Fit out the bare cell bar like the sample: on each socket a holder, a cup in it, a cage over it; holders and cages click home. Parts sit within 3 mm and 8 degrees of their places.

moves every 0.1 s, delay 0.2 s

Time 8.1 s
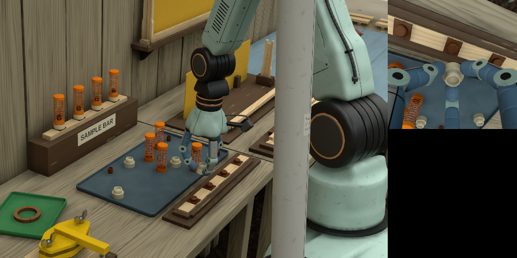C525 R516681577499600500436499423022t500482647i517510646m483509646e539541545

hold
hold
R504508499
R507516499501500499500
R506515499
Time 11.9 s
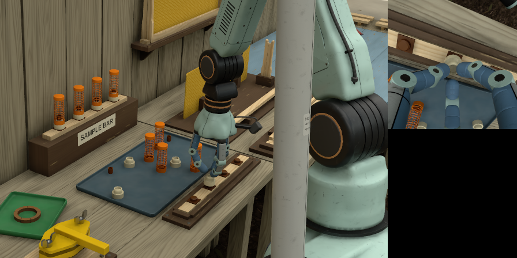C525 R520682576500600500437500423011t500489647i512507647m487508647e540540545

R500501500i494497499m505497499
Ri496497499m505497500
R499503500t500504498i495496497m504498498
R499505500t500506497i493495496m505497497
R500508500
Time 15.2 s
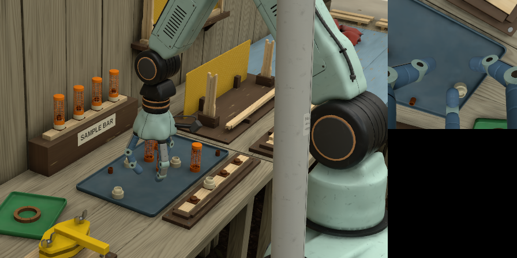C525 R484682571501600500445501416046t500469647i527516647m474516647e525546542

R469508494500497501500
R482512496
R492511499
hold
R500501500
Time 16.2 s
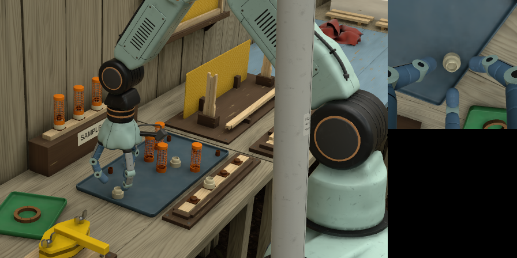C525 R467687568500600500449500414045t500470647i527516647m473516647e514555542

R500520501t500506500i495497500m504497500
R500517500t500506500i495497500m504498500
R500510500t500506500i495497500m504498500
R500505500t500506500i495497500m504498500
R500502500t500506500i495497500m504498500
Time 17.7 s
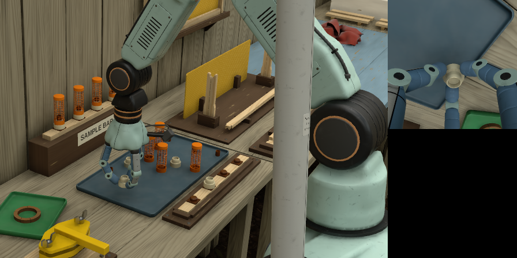C525 R473686567499600500452500412022t500483646i517510646m482510646e516553542

R550497491499495499500
R547500491500495499500
R543500492500496500500
R536501493500497500500
R526502495500498499500
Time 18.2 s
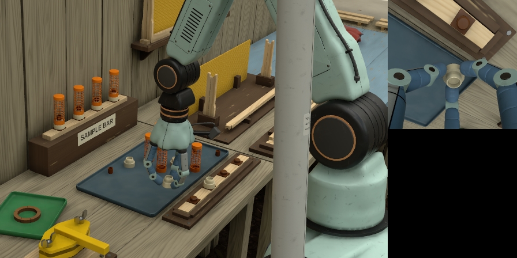C525 R498682561500600500459500409022t500483646i517510646m482510646e529542538

R514503498
hold
hold
R500500500
hold
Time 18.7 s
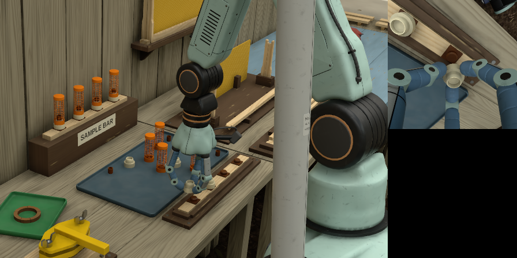C525 R507683559500600500462500408022t500483646i517510646m482510646e534540538

R503503501499500500500
R508508503498500500500
R508510504498500501500
R504509502
R501508501
R500506500
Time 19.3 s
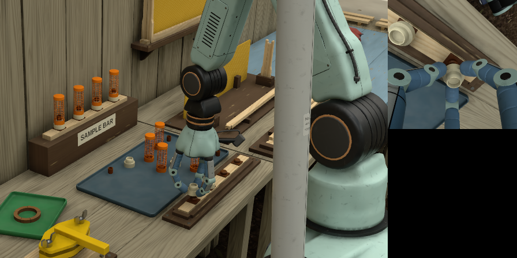C525 R510686560499600498462498408022t500483646i517510646m482510646e533541541

R500504500i488495495m512495495
hold
hold
Rt500506498i491496496m509496496
Rt500502499i497498499m503499499
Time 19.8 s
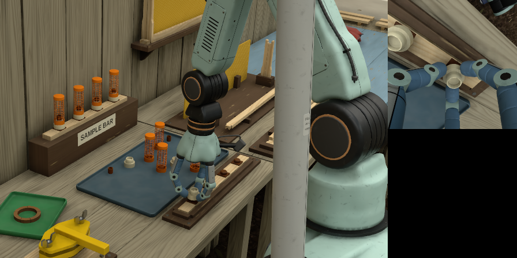C525 R510688560499600498462498408022t500484646i516510646m482510646e532543543

Rt500499500i501500500m499500500
Rt500497500i503502500m497501500
Rt500495500i504503500m496502500
Rm497502500
Rt500496500i502501500m500501500
Rt500497500i501500500m501500500
R500498500
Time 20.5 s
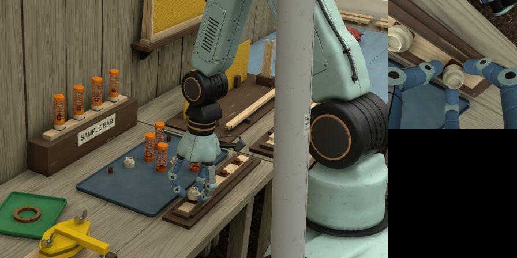C525 R510689560499600498462498408032t500478646i521513647m477513647e532543543

R500491500
R500484500t500499500
R500483499501500499500
R500486498502500499500
R500492499
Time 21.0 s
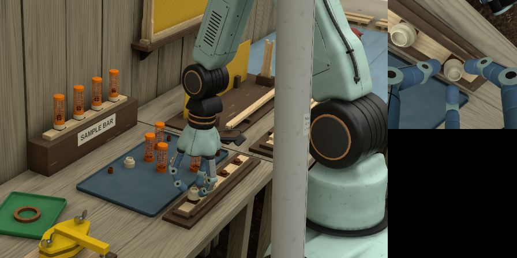C525 R510684560499600498462498408034t500475646i521513647m479512646e534541540

R500497500501500500500
hold
hold
R499501500t500504500i496497500m504498500
hold
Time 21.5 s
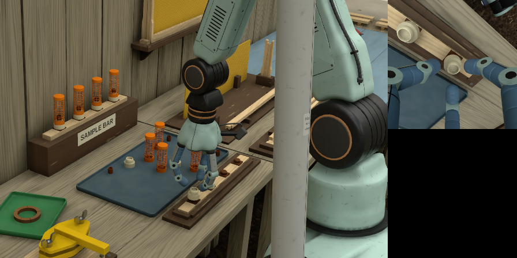C525 R510681560500600500462500408034t500475646i521513647m479512646e537538537

R499501500t500504500i495497500m504498500
R499501500t500504500i495497500m504497500
Rt500504500i495497500m504497500
R500501500t500504500i495497500m504497500
Rt500504500i495497500m505498500
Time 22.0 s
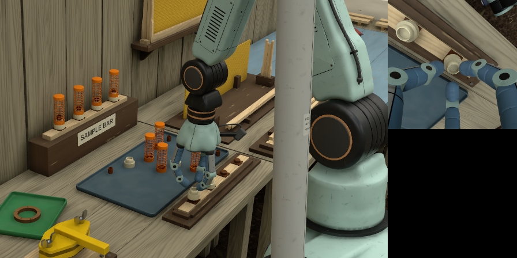C525 R510681560500600500462500408022t500481646i515509647m484509647e536538537

R500501500t500504500i495497500m505498500
Rt500504501i495497500m505498500
Rt500504501i495497500m505497500
R500501500t500505500i495497500m505497500
Rt500506499i496498499m505497499
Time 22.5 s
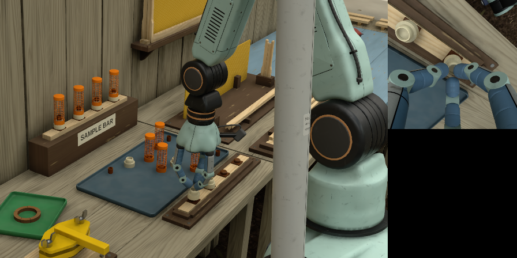C525 R510682560500600500462500408007t500487647i508505647m490506647e536539538

R500502500t500506499m505497499
R500505500t500502500m502499499
R500509500t500504498i493496496m506497497
R500511500m506496496
R500514500m506497497
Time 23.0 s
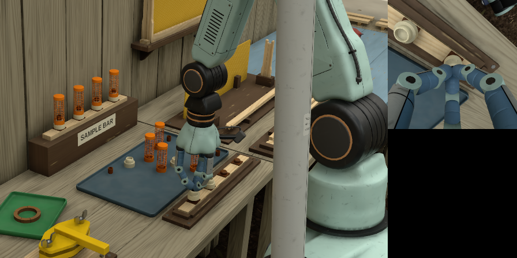C525 R510683560500600500462500408000t500491647i506503647m493504647e535539538

R501516500t500506497i491496496m508497497
R501514500t500508496i489495495m509496496
R501511500t500507497i490495496m508496497
R501501500
R501491500
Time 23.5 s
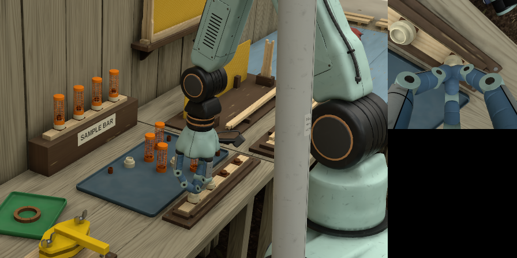C525 R510685560499600501462500408000t500492647i505502647m494502645e533541540

R501490500i490495494
Rt500508496i489494493m511495494
R500499500t500509495i488494492m512494493
Rt500510495i487493492m513494493
R499498501
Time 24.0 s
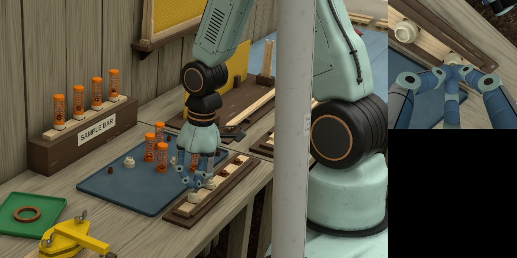C525 R510682560500600500462500408000t500491647i505502648m494502647e536539538

R497492503500499500500t500502497i495498495m505498496
R493487508t500488499i510507498m491507499
R484487517500498500500t500479500i520512499m480512500
R476489527500498500500t500480501i520512501m481512501
R471493533500497500500
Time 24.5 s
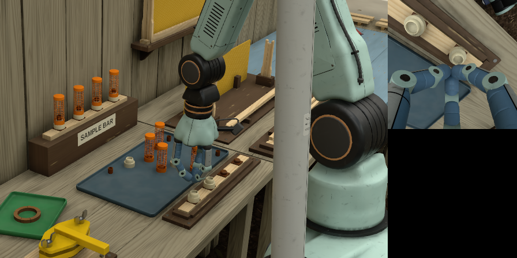C525 R508678563500600500463500407007t500486646i509505645m491505645e537538537

R468496535500497500500t500496500
R467498535500497500500
R467499536500497500500
R468499536500497500500
R467500536501497501500
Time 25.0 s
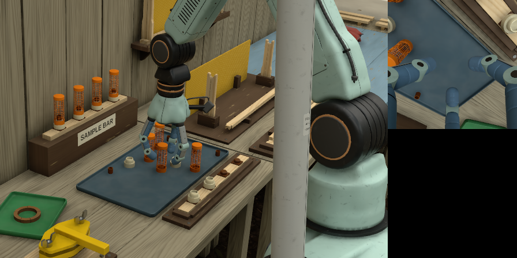C525 R492675581500600500468500405045t500470647i527515647m474515647e532543543

R468503535501497501500
R469507534
R474515528500498500500
R480523521501497500500
R489524512501498501500
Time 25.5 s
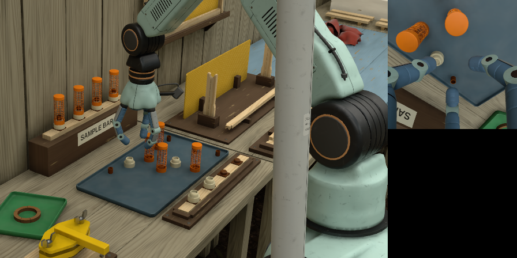C525 R475678601500600499473500404045t500470647i527515647m474515647e523556553

R496520504
R500511501
hold
hold
hold
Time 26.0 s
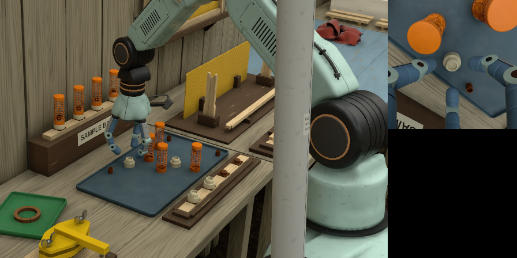C525 R471687606500600500475500403045t500470647i527515647m474515647e517566559

R500511499t500505500i495497500m505497500
R499520499
R499520500t500505500i495497500
R499513501t500505500i494497500m505497500
R500508500t500505500i495497500m505497500
R500504500t500505500i495497500m505497500
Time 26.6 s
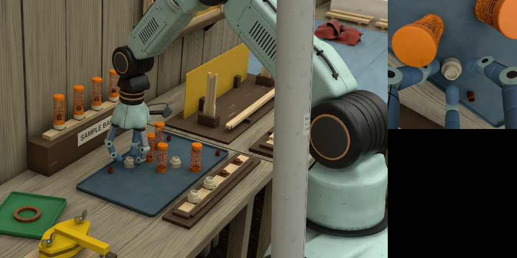C525 R471693605500600500475500403035t500474647i522512647m478513647e515569561

Rt500505500i494497500m505497500
Rt500503500i497499500m503499500
Rt500503498i495497497m505497497
R500499500t500506497i491495495m509495495
R500492500t500509495i488493493m512493493
R501481500t500509496
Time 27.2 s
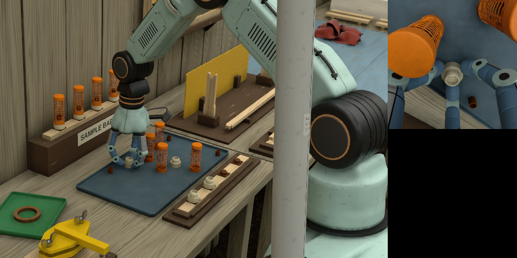C525 R471695605500600500475500403024t500480647i517510648m483510647e515571561

R501469500
R502462499i489495495m511494495
R510461498500504500500
R521466496500508499500
R534479494499510499500
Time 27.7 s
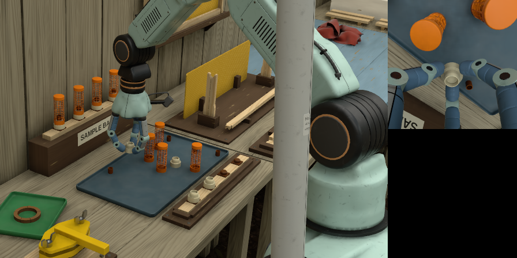C525 R471683605499600500475500403022t500481646i516509646m484509646e518563558

R543493491499510500500
R547499491500511500500
R547500491500511500500
R548501491500510499500
R548502491500510499500
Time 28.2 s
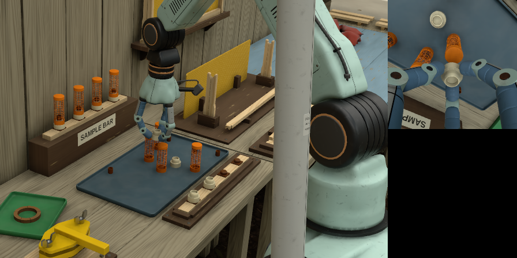C525 R490673601499600500458500409022t500481646i516509646m483509647e530550552

R547504491499510499500
R546506491499510500500
R542511492500510500500
R535516494500509499500
R522518496500506499500
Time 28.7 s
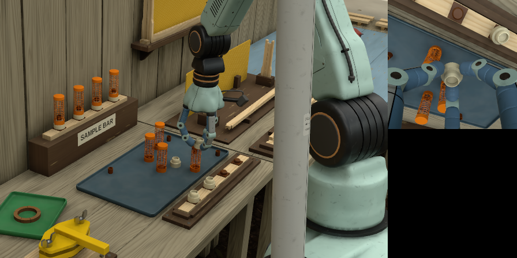C525 R515675595499600500441499419022t500481646i516509646m483509647e541542549

R511517498500504499500
R503510499
hold
R500500500
hold
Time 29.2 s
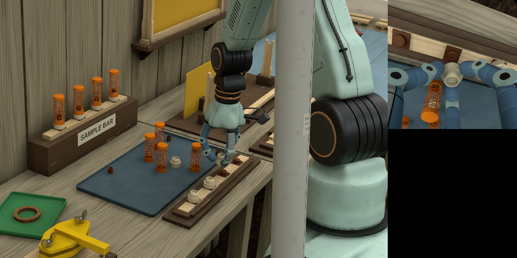C525 R526683593500600500433500426022t500481646i516509646m483509647e543544553

R501501500
R505506499500500501500
R508511498
R506511499t500508497m511493494
R502509499
R500507500
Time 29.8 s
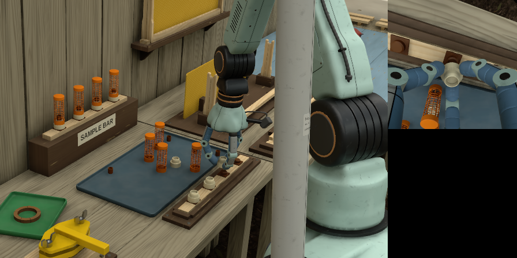C525 R528685593499600500433499426022t500481646i516509646m483509647e543545555

R500505500
hold
hold
Rt500506497i492496496m509495496
Rt500502499i497499499m503498499
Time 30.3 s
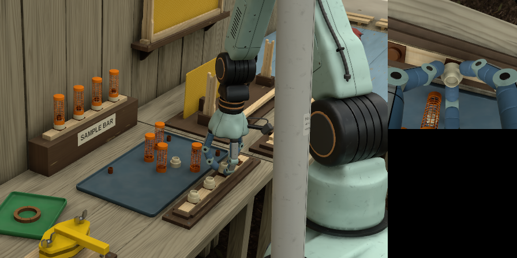C525 R529688592499600500433500426022t500480646i516509646m483509646e543547557

Rt500499500i501501500m499500500
Rt500497500i503502500m497502500
Rt500496500i504502500m496502500
hold
Ri503502500
Rm499501500
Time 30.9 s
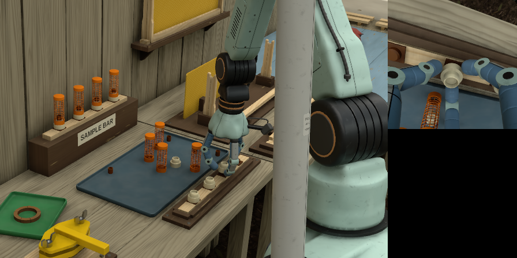C525 R529689592499600500433499426030t500477646i519511646m480511647e543547557

R500499500
R500491500
R500483500
R501482499t500499500
R501486500500500499500
R501492501
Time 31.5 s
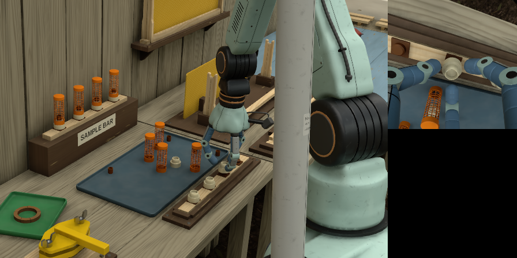C525 R529684592499600500433500426034t500476646i522512646m479512647e544545554

hold
hold
Rt500504500i496498500m505498500
R499501500
Rt500504500i496498500
R500501501t500504500i496498500m505497500
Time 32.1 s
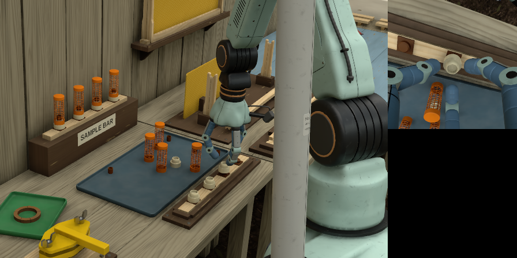C525 R529681592500600500433500426033t500476646i521512646m479512647e545542552

Rt500504500i496498500m504497500
R500501500t500504500i496497500m504497500
Rt500504500i496497500m505497500
R500501500t500504500i496497500m505497500
R500501500t500504500i495498500m505497500
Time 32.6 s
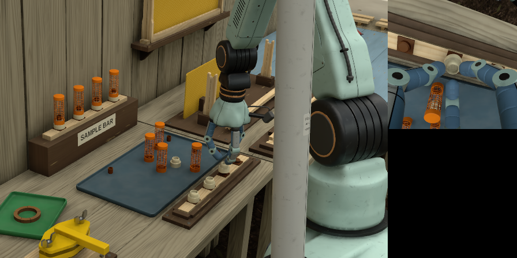C525 R529681593500600500433500426018t500482646i515509647m486508647e545543552

R500501500t500504500i495498500m505497500
R500501500t500504500i495497500m505497500
R500501500t500504500i495497499m505497499
R500503500t500505500i495497499
R500505500t500505500m503499499
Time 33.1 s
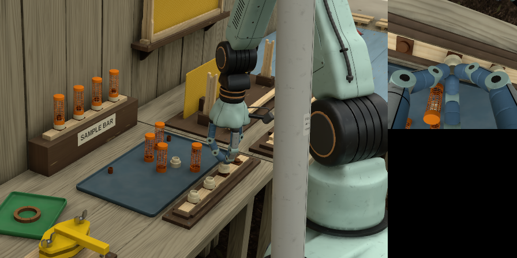C525 R529682593500600500433500426004t500489646i509505647m493504647e545543553

R500508500t500505500i496498500
R500511500t500503498i495497498m506497497
R500515500t500505497i495497498m508496496
R500518500
R499515501m508497497
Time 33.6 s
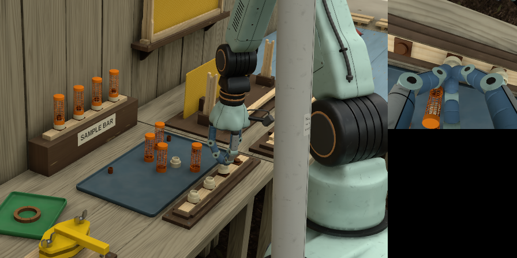C525 R529684593500600500433500426000t500491648i505503646m493503648e544544554

R499512502t500508497i492496497m510496495
R499501502
R499491502
R499490501
Rt500508496i490495495m511494494
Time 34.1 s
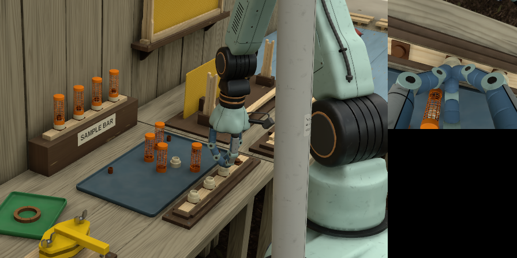C525 R529685592500600500433500426000t500492647i506503646m494503647e544545554

Rt500508495i489494494m512494493
Rt500509495i488494493m513493492
R500498500
R498490501500503500500t500502497i496498496m505497495
R494483503500505500500t500488499i510506499m491506498
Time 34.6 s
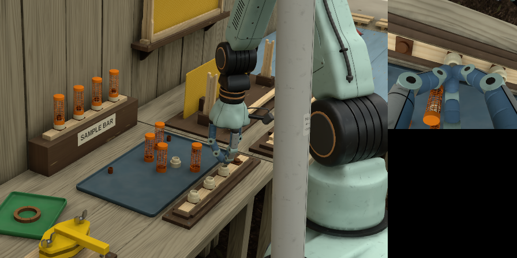C525 R529682593500600500433500426000t500492647i506503647m494503648e545543553

R483481509500508500500t500479500i520512500m480512499
R471482515500512500500t500480500i519512501m481512500
R463488519500514500500t500488500
R458495522500514500500
R457502523500514500500
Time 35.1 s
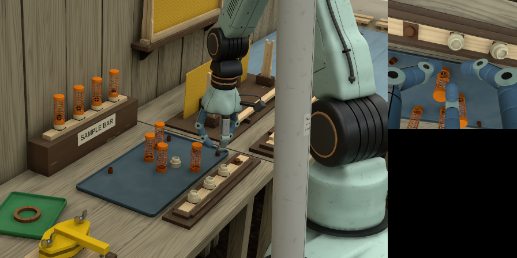C525 R522674597500600500424500435033t500474647i520512646m480511646e544541549

R459508522500514501500
R471520515500513501500i501500500
R484531508500512501500
R494530504500509501500
R498522501501506501500
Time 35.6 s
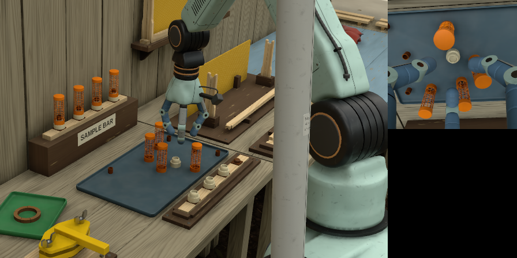C525 R501677608500600500410500456045t500470646i526515647m474515646e534551557

R500511500
hold
hold
R500500500
R500502500t500504500i496498500m504498500
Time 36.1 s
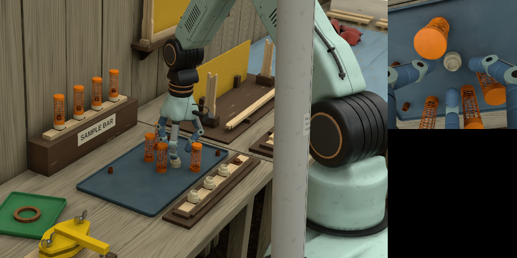C525 R500687609500600500406500465045t500470646i526515647m474515646e530557562

R500511500
R499518500t500504500i496498500
R499518500t500504500i496497500m504498500
R500513500t500504500i496497500m504498500
R500508500500500500500t500504500i496497500m504498500
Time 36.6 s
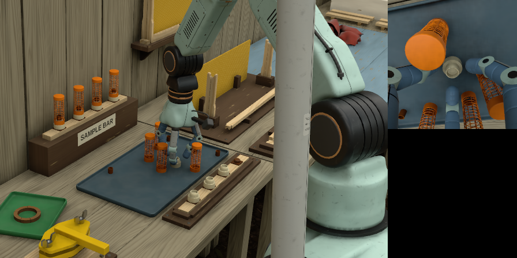C525 R500692609500600500406500465036t500474646i523513647m477513646e529560563

R500504500t500504500i495498500m504498500
Rt500504500i495498500m504498500
Rt500504500i495498500m504498500
Rt500501500i498499499m501499500
R500499500t500503498i494497497m505497497
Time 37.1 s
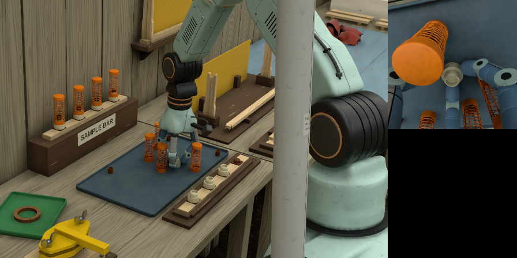C525 R500695609500600500406500465025t500480647i517510647m482511647e528562565

R500491500t500507497i491494495m509494495
R500480500t500508496i489493494m511494494
R501469499
R503462499i490494495m509495496
R512461500500499500500t500508497
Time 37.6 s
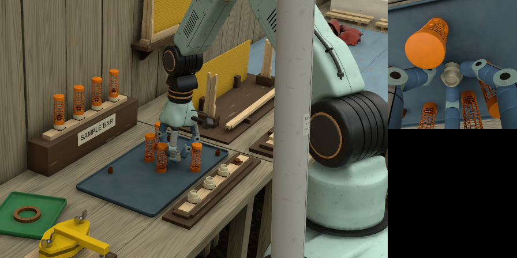C525 R499689609500600500406500465022t500480646i516509646m484510646e529560563

R524467502500497500500
R537480503499497499500
R546494503499497499500
R550502503500497500500
R549505503500497500500
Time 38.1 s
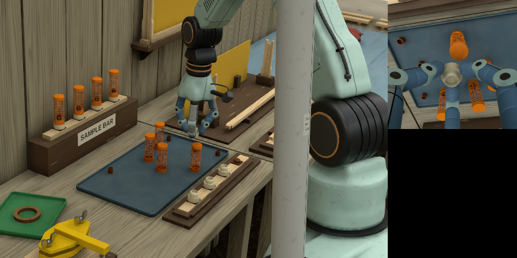C525 R512673609500600500408500462022t500480646i516509646m483510646e539548556

R543511502500497499500
R534517502500498499500
R522520502500499499500
R510518501500499499500
R502511500
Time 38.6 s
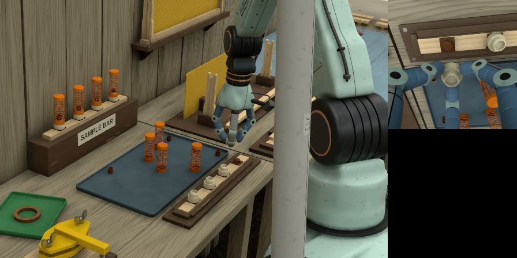C525 R535679610499600500409499458022t500480646i516509646m483510646e548546558

hold
R500500500i491493496m509494496
hold
R501501499
R504505497
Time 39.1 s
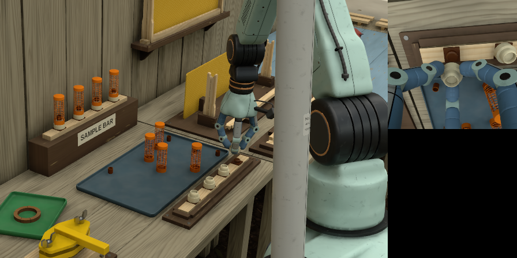C525 R536683610500600500410500457022t500480646i516509646m483510646e548549561

R507510495501500499500
R505511497
R502509499
R500507500
R500505500
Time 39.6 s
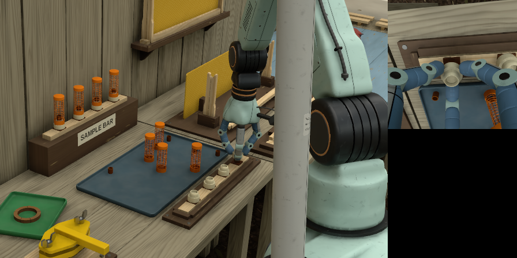C525 R538687609501600501410501457022t500480646i516509647m484509646e548550563

hold
R500501500
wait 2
Rt500506497i493495496m507496497
Rt500502499i498498499m502499499
Rt500499500i501501500m499501500
Rt500497500i503502500m497502500
Rt500496500i503502500m497502500
hold
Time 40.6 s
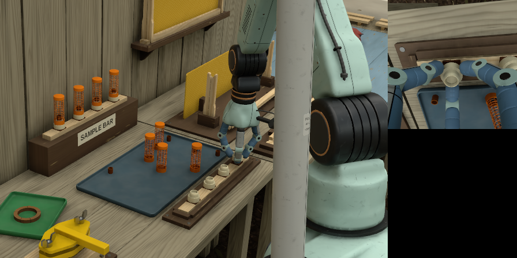C525 R538689609501600501410501457024t500479646i517509647m483510646e547551564

Rt500499500i503502500m498501500
hold
R500498500t500499500
R500491500
R500484500
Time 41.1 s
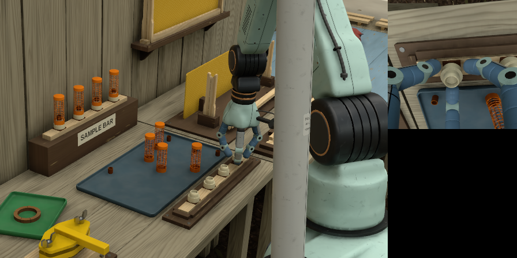C525 R538689609501600501410501457032t500476646i521512647m479512646e547551564

R501482500499500501500m499500500
R501485500
R501492500
hold
R500500500
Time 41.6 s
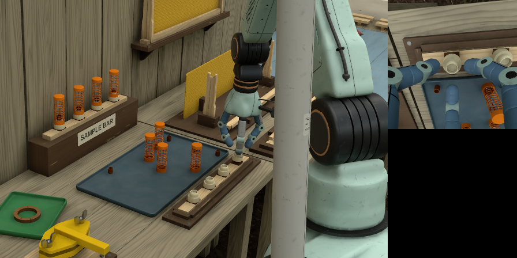C525 R538681609500600500410500457034t500475646i521512647m479512646e549547560

hold
Rt500504500i496498500m503498500
hold
R500501501t500504500i496497500m504498500
R500502501t500504500i496497500m504498500
Rt500504500i496497500
Rt500504501i495498500m504498501
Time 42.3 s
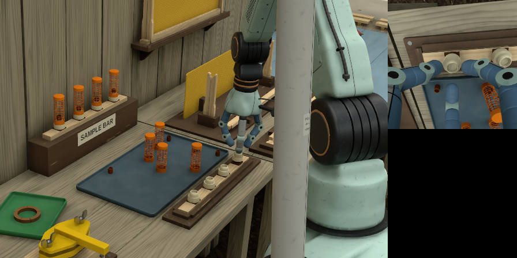C525 R538681609500600500410500457027t500479646i518510647m481510646e549547560

R500501500t500504501i495498500
Rt500505500i495498500m504498500
Rt500506500i495497500m505497500
R500501500t500506500i495497500m505497500
Rt500505500i495497500m505497500
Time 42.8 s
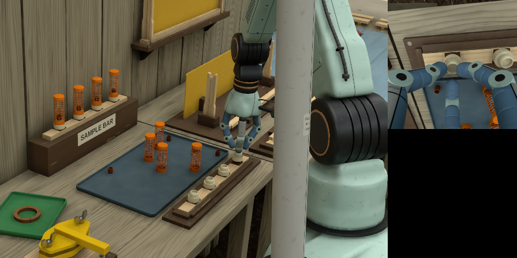C525 R538682609500600500410500457014t500485647i512507647m486508647e549547560

Rt500506500i495497500m505497500
R500501500t500506499m506497499
R500503500t500502499i497498498m503498498
R500505500t500505497i493495496m507496496
R500508500
